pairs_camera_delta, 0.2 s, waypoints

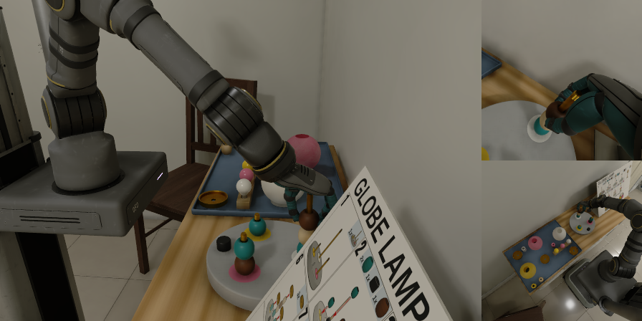R 111 91 573, 8 81 59, 98 5 -19, 25, tips 14 20 105, 18 57 105, 4 58 105. Base. Camera 410, -3 -93 -38

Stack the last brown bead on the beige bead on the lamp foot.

position x=+0 y=+0 z=+0 grip=-1 thumb thumb_x=+0 thumb_y=-1 thumb_z=+0 index index_x=+0 index_y=+0 index_z=+0 | base forward=+0 left=+0 turn_left=+0.0
